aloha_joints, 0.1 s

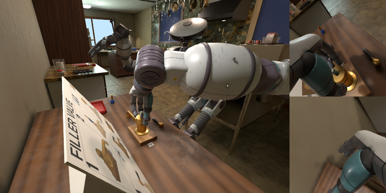R joints 105 53 -29 123 58 -95 139, 752 -230 333, 62 69 -36, 54 -72 -44, 119, tips 21 -14 152, 30 130 154, 6 130 155. L joints 141 67 -97 96 129 -79 -65, 693 342 94, 0 0 -100, 3 100 0, 50, tips 22 -23 153, 34 -94 155, 9 -94 155. Torso joints 273. Camera 886 757 375, -41 -82 -39, -89 45 -1
[2.456, 1.167, -1.693, 1.670, 2.258, -1.372, -1.135, 0.42, 0.022, -0.023, 0.153, 0.034, -0.094, 0.155, 0.009, -0.094, 0.155, 1.836, 0.917, -0.505, 2.150, 1.009, -1.662, 2.427, 1.00, 0.021, -0.014, 0.152, 0.030, 0.130, 0.154, 0.006, 0.130, 0.155, 0.273]

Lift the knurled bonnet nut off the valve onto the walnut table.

[2.420, 1.041, -1.671, 1.536, 2.324, -1.662, -1.532, 0.42, 0.022, -0.022, 0.153, 0.034, -0.094, 0.155, 0.009, -0.094, 0.155, 1.833, 0.919, -0.504, 2.150, 1.010, -1.659, 2.426, 1.00, 0.021, -0.014, 0.152, 0.030, 0.130, 0.154, 0.006, 0.130, 0.155, 0.273]
